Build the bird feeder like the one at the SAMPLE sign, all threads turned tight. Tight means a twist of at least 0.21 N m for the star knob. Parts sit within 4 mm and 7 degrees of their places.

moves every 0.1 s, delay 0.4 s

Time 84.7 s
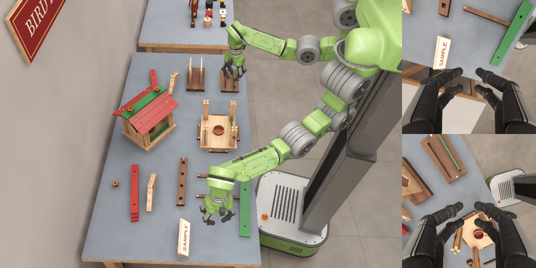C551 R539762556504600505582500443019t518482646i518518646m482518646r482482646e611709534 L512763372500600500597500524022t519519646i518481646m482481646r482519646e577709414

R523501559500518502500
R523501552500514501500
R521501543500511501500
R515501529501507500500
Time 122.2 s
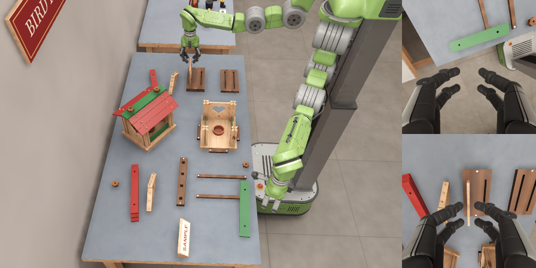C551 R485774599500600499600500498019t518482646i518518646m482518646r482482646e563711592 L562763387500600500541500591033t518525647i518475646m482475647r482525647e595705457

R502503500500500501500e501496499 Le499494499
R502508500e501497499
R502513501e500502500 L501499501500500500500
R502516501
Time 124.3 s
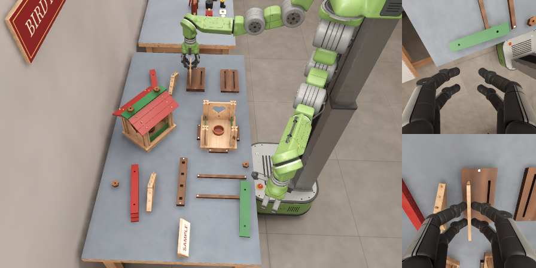C551 R485784599499600500600501497004t518490646i518511647m482510647r482491647e563713592 L562763387500600500541500591033t518525647i518475646m482475647r482525647e595704456

hold
Rt500520489i500472483r500530481
Rt500519489
hold
hold
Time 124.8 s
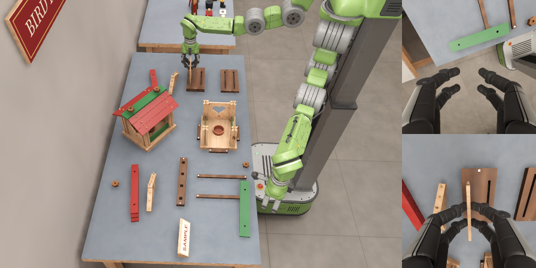C551 R485784599499600500600501497000t518492646i518508646m482508646r482492646e563713592 L562763387500600500541500591033t518525647i518475646m482475647r482525647e595704456

R501495501
R501490501
R501484501
R501476501
R501466501
R502458500
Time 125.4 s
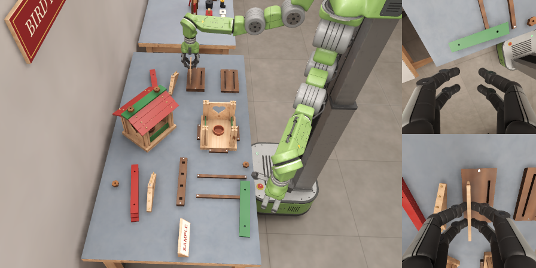C551 R485782600499600500600501497000t518492645i518508646m482508646r482492646e563713592 L562763387500600500541500591033t518525647i518475646m482475647r482525647e595704456

R503449497
R505443491500498500500
R508447479500494500500
R512455467500490501500
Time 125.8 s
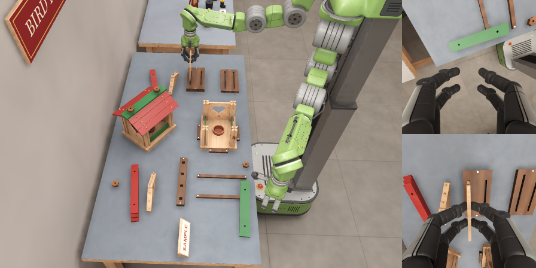C551 R485771600499600500600501497000t518492645i518508646m482508646r482492646e563710592 L562763387500600500541500591033t518525647i518475646m482475647r482525647e595704456

R517467455500485502500
R521479446500480503500
R522489441499476503500
R522495439498473504500
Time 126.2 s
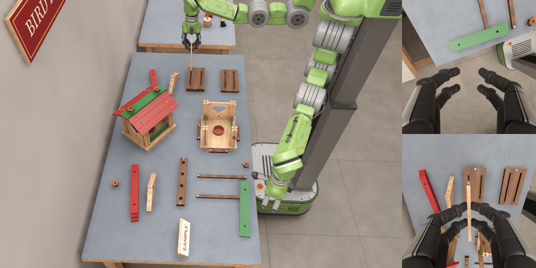C551 R488748593498600500600502503000t518493645i518508646m482508646r482492646e565702590 L562763387500600500541500591033t518525647i518475646m482475647r482525647e595704456

R522499439497470504500
R523500439496469504500
R523500439495468504500
R522500439495468504500
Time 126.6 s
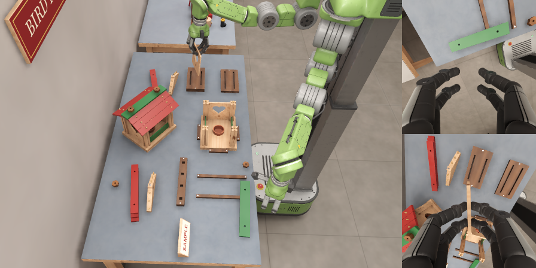C551 R496740569492600498594508534000t518493645i518508646m482508646r482492646e573699582 L562763387500600500541500591033t518525647i518475646m482475647r482525647e595704456

R522500439495469504500
R522500439494469503500
R522501439494471502500
R521502440494474501500
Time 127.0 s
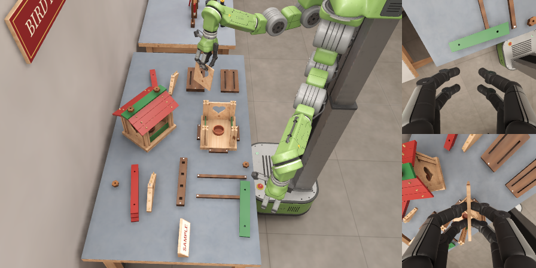C551 R505740541489599489567516572000t518493645i518508646m482508646r482492646e580702575 L562763387500600500541500591033t518525647i518475646m482475647r482525647e595704457

R520505442495477501500
R518508447496481501500
R515513459496487500500
R511517472497492500500e500502489
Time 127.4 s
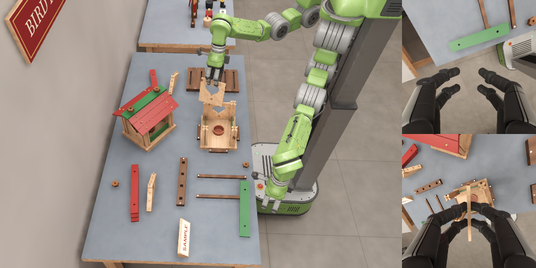C551 R514740514492597478529524593000t518493645i518508646m482508646r482492646e581703568 L562763387500600500541500591033t518525647i518475646m482475647r482525647e595704457

R506516486498496500500
R502512496
R501507501
hold
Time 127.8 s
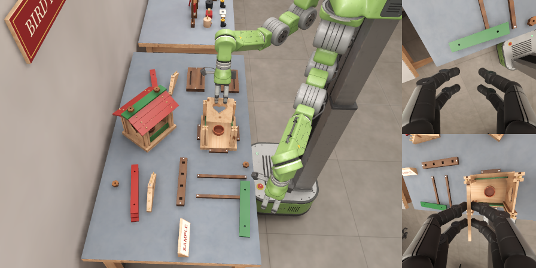C551 R520745492498596472505528596000t518493645i518508646m482508646r482492646e579704559 L562763387500600500541500591033t518525647i518475646m482475647r482525647e595704457

hold
hold
hold
hold
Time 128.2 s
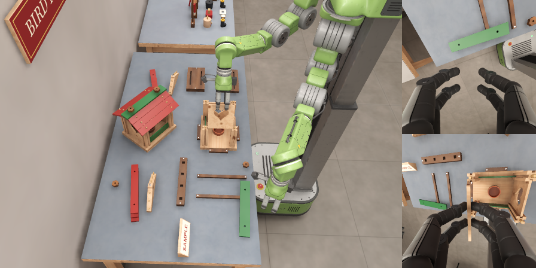C551 R521749490499596471503529596000t518493645i518508646m482508646r482492646e580705557 L562763387500600500541500591033t518525647i518475646m482475647r482525647e595703457

hold
hold
hold
R501499502
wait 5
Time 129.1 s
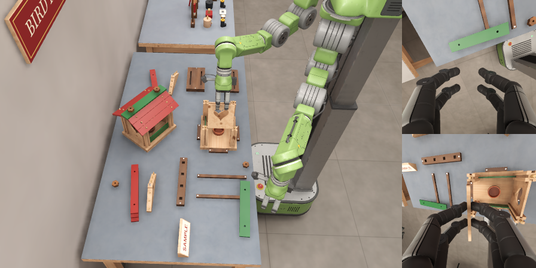C551 R521749490499596471503529596000t518493645i518508646m482508646r482492646e580705558 L562763387500600500541500591033t518525647i518475646m482475647r482525647e595703457

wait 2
R501501501
R501502502500499500500
R501502502
R501501502
R501501503
R502501504
R502501504
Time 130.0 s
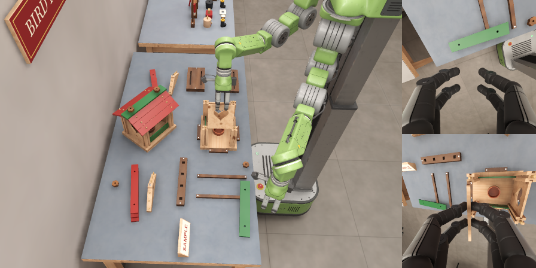C551 R521750490499596471503529596000t518493645i518508646m482508646r482492646e580705558 L562763387500600500541500591033t518525647i518475646m482475647r482525647e595703457

R501501504
R501501504
R501500502501500500500i500471482m500470482r500530482
R501499498503500500500
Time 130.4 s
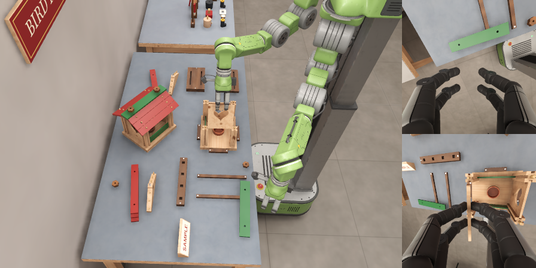C551 R521751491499596471502529596000t518493645i518508646m482508646r482492646e580705558 L562763387500600500541500591033t518525647i518475646m482475647r482525647e595703457

R501499496504500500500
R501499495505500500500
R501499495505500501500
R501499496505500501500
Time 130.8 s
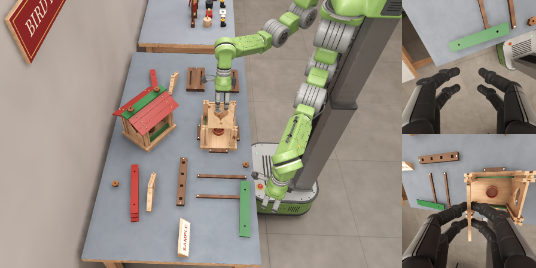C551 R521752492499596472503528596000t518493645i518508646m482508646r482492646e580706559 L562763387500600500541500591033t518525647i518475646m482475647r482525647e595703457

R502499496505500500500
R502498495505500500500
R501499496505500500500
R501500496505500500500
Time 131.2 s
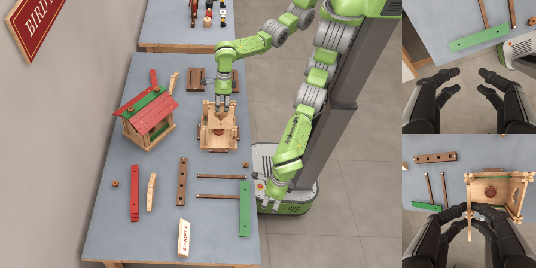C551 R521752490499598479502521598000t518492645i518508646m482508646r482492646e578703555 L562763387500600500541500591033t518525647i518475646m482475647r482525647e595703457

R501500496504500500500
R501501496504500500500
R501501498503500500500
hold
